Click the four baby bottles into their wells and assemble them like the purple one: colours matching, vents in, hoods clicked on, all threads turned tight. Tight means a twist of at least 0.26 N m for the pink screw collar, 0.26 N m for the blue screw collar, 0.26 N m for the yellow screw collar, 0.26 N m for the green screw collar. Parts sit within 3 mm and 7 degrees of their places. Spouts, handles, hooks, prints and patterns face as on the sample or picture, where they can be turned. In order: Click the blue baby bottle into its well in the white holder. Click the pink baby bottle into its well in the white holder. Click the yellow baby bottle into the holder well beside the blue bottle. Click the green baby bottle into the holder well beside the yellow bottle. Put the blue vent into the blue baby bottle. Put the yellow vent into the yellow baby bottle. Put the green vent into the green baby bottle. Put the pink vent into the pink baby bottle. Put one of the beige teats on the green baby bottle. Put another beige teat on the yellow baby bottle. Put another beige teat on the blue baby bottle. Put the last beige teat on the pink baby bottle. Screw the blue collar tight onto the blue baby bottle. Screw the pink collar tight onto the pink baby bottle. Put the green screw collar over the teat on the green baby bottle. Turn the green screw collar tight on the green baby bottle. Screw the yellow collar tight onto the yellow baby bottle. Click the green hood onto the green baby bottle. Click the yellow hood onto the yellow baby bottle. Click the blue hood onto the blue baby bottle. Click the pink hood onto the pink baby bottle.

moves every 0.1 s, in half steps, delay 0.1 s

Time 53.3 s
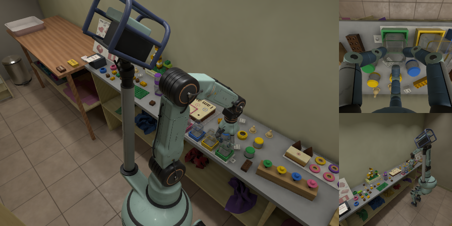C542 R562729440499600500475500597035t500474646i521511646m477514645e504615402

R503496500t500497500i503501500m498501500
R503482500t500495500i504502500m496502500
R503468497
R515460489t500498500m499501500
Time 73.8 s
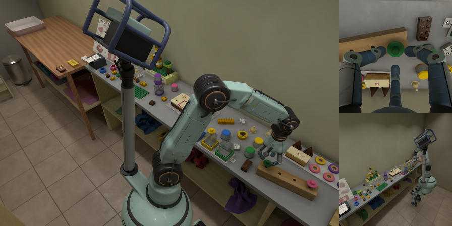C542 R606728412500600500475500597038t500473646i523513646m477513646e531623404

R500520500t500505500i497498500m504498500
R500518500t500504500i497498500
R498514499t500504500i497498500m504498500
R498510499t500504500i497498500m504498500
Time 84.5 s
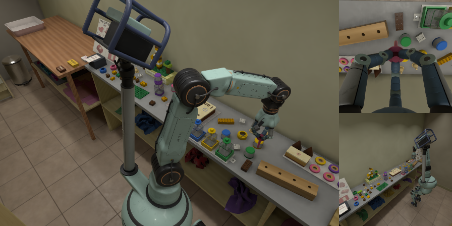C542 R596702425501600500475500597014t500486646i513507646m486508646e512617403

R420492566
R420492566
R420492566
R419492565
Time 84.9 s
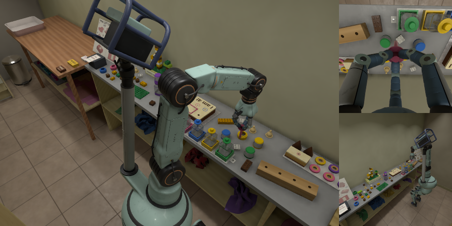C542 R575700441501600499475501597014t500486646i513507646m486508646e502614400

R417492566
R419490567
R420492566
R419492567
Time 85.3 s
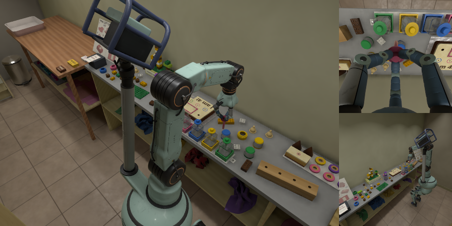C542 R557698455501600500475501597014t500486646i513507646m486508646e498613396

R419492567
R419492567
R418492569
R418492569
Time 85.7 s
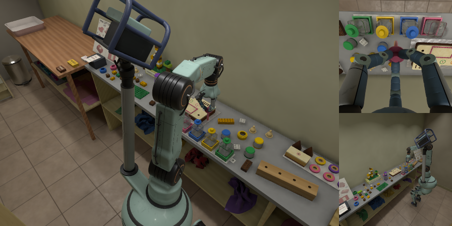C542 R539696470501600500475501597014t500486646i513507646m486508646e500613395

R418494569
R422500567
R428514560
R442528550t500509495i490493494
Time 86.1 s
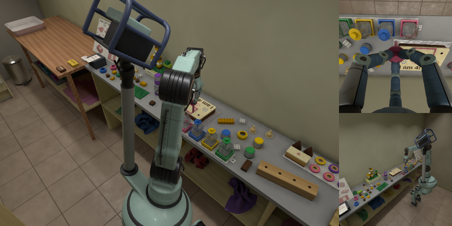C542 R521695485501600500475500597014t500486646i513507646m486508646e502614402

R466534531
R486532514
R496518505
R499506502
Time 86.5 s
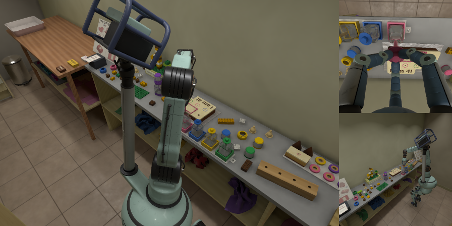C542 R513702492500600500475500597014t500486646i514507646m487508646e503616408

hold
hold
R501516498
R503536497
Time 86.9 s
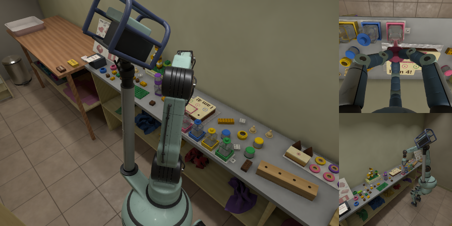C542 R513703492500600500475500597014t500486646i514507646m487508646e503616409

R503556500
R502568501
R502566501
R500552500
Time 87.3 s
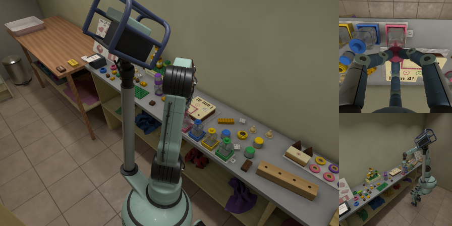C542 R513716492500600500474500597014t500486646i514507646m487508646e504617412

R498538499
R500524500
R500512500
hold
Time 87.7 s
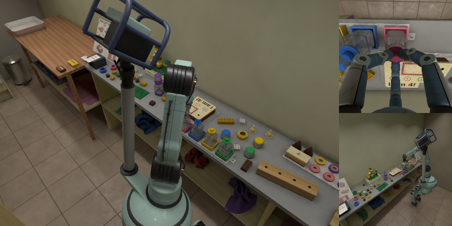C542 R513723492500600500474500597014t500486646i514507646m487508646e504618416

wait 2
Rt500504498i494497497m505497497
R500498500t500501500i499500500m501500500
Rt500498500i502501500m498501500
R500496500t500496500i504502500m497502500
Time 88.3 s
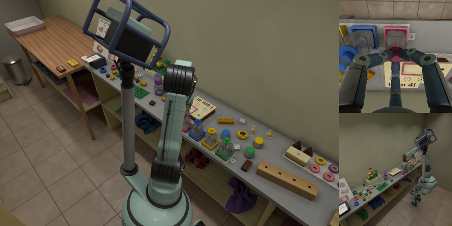C542 R513723492500600500474500597016t500485646i514508646m486509646e504618416

R502484501498498499500t500489500i509505500m491505500
R506470500498496499500t500486500i511507500m489506500
R521462497500490500500t500490500i508505500m492504500
R543462492500484500500
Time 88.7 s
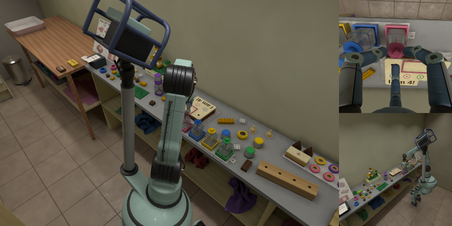C542 R514719491500600500472500596038t500473646i524513646m477514646e504617415

R570478489500482500500
R591498486500480500500
R602512485500476497500
R605518485500474497500
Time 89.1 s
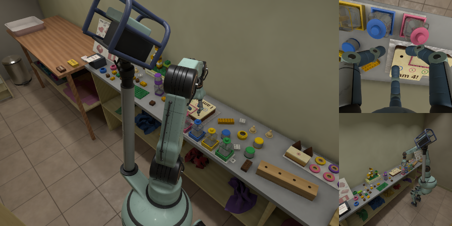C542 R531715489500600500458500591043t500470646i526515646m475515646e506617413

R605520485500474497500
R605520485500472497500
R605522485500470497500
R605522485500470497500
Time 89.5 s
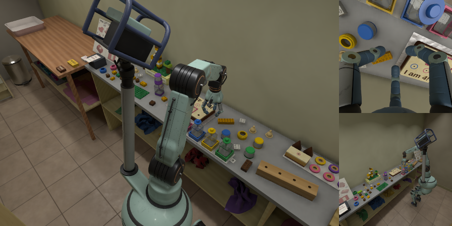C542 R553719485501600500440500580043t500470646i526515646m475515646e512619417

R605522485500472497500
R605522485500472497500
R604522483501470496500
R604520483503472497500
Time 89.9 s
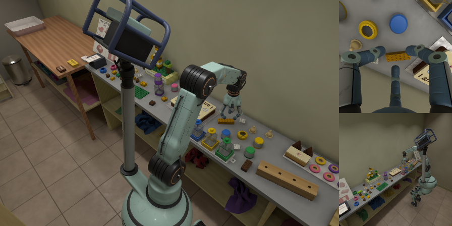C542 R574723482501600500426501567043t500470646i526515646m475515646e521624422

R605520485501474498500
R605522485500474497500
R605522485500474497500
R602520485500478497500
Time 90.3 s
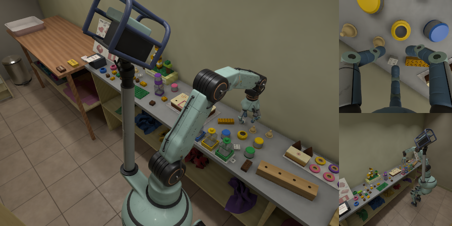C542 R599729478502600501412501548043t500470646i526515646m475515646e533632426

R605522485501480498500
R602522485501482498500
R591526486500488497500
R576532488500494497500
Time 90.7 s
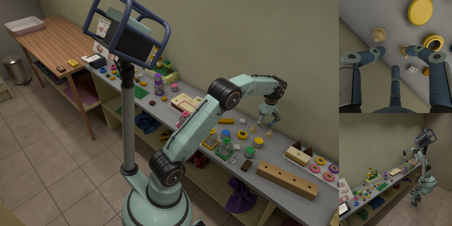C542 R620733474501600502407501536043t500470646i526515646m475515646e548645429

R551532493501496498500
R527528496
R508516499
R500506500
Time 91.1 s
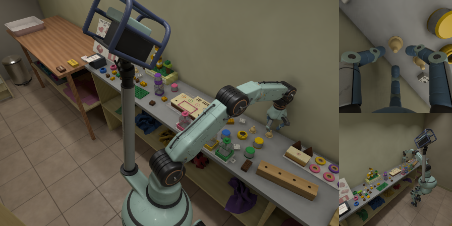C542 R632740473502600502405501532043t500470646i526515646m475515646e557655430

hold
hold
R502524501t500504500i496498500m503498500
R502548501
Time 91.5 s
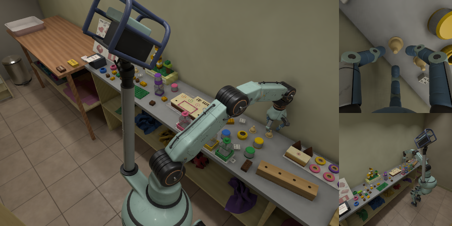C542 R632740473502600502405502533043t500470646i526515646m475514646e557655430

R502556501m503498500
R500552500t500504500i496498500m503498500
R500532500m503498500
Rt500504500i496498500m503498500
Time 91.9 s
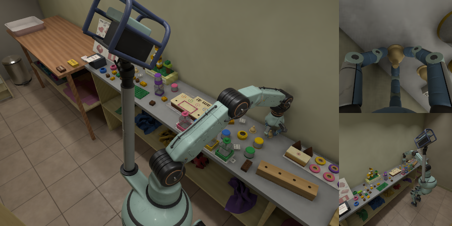C542 R632752473502600502405501533033t500476646i521512646m478512646e559659431

R500500500t500504500i496498500m503498500
Ri496498500m504498500
Rt500499500i499499500m501500500
Ri500499499
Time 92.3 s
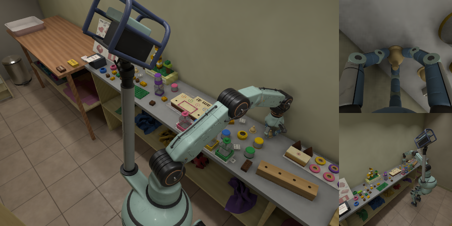C542 R632752473502600502405501533028t500479647i519511647m480511647e559659431

R500498500
R500486500
R496468499t500501500
R485448493i499500500
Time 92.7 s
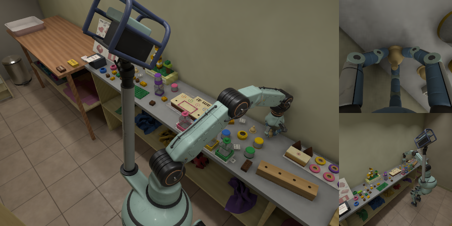C542 R632750473502600502405501533029t500477646i519511646m480511647e559659431

R470436485
R448436474
R431442467
R419450462
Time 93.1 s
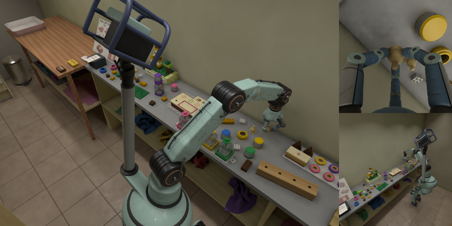C542 R623737469503600503405502533029t500477647i519511646m480511647e552647428

R413460460
R413466457
R413466457
R413466457
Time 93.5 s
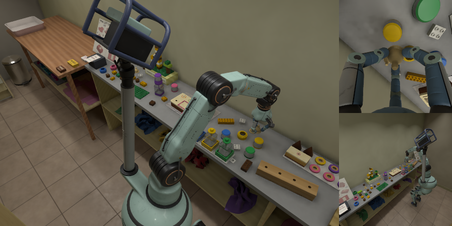C542 R605728460503600503405502533029t500477647i519511646m480511647e536631420

R413466457
R414466459
R414466459
R412466459
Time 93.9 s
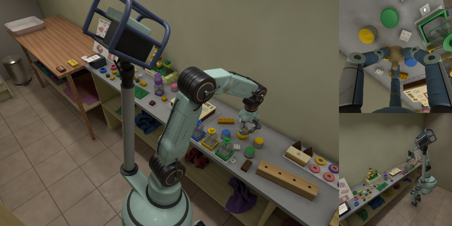C542 R585721451503600503406502533029t500477647i519511646m480511647e519620410

R413468460
R422476462
R435488468
R457504479
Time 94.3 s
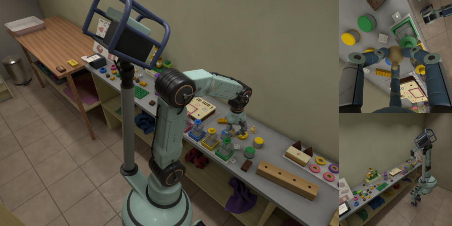C542 R567715442503600503405502533029t500477647i519511646m480511647e501614400

R477516491
R491512498
hold
hold
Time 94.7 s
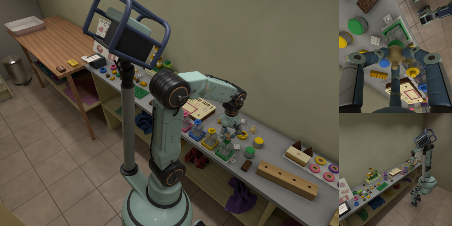C542 R563717440503600502405502533029t500477647i519511646m480511647e497613396

R501512498
R501524498
R501524498
R500520500
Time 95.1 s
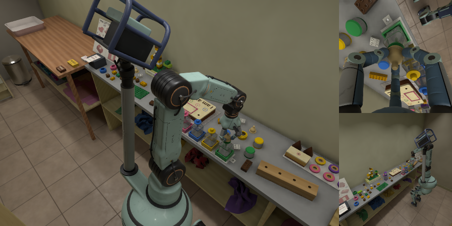C542 R563720440502600502405501533029t500477647i519511646m480511647e498613397

R500512500
hold
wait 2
R500498500t500498500i502501500m498501500
Rt500493500i506503500m494504500
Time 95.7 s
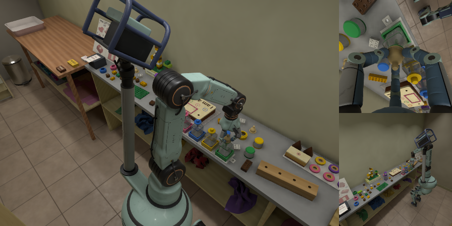C542 R563722440502600502405501533029t500478647i519511646m480511647e499614398

Rt500490500i509505500m492505500
Rm493504500
R500498500
R500486500
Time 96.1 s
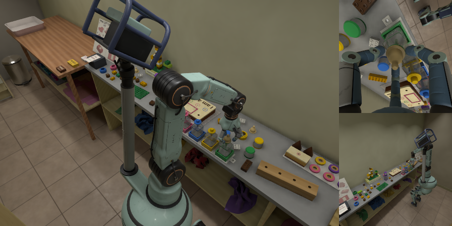C542 R563722440502600502405501533046t500468647i527515647m473515647e499614398

R500470500
R503452503500498500500
R509442508500496500500
R527448523500492500500
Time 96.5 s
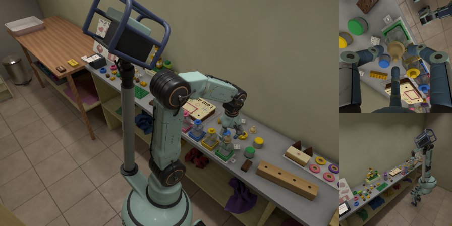C542 R563716440503600502405502532049t500467647i528516647m472516647e496613396

R544468540499490502500
R561494555499490502500
R572512564499490502500
R576524568500488500500
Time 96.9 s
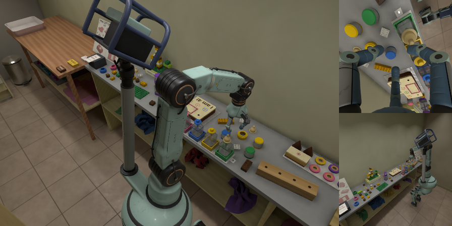C542 R572708448502600502403501526049t500467647i528516647m472516647e504614401

R575528566500488500500
R573530565500488500500
R575532564500488500500
R576536565501488498500
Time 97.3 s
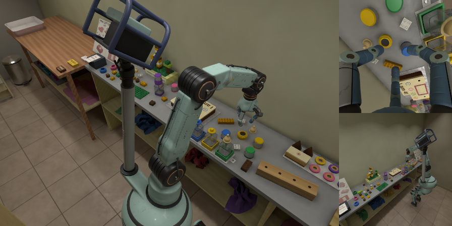C542 R588714463500600501401500517049t500467647i528516647m472516647e522622414

R573542562501488498500
R564552557500488500500
R557564551498488499500
R543572536500490497500
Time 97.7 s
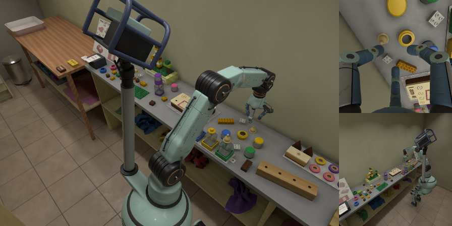C542 R604723476499600500400499507049t500467647i528516647m472516647e538635426

R527572523501490498500
R514556512501492498500
R505538504501494498500
R500518500
